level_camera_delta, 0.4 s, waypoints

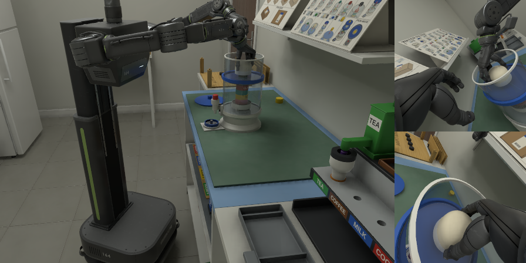R 201 317 1310, 0 100 0, 74 0 67, 67, tips 12 1 105, 20 82 106, 5 79 105, -8 33 53, -17 32 48. L 201 209 1480, 22 93 -30, -56 37 74, 48, tips 13 -9 104, 20 -69 105, 5 -70 105, -9 -34 56, -18 -33 50. Base. Camera 603, 0 43 90, 100 1 0

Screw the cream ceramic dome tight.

R500500502501599499484t500502500i500498500m500498500r500500499l501500499 L500501501500500500501t500500500i500500500m500500500r500500501l500500500 B500500500
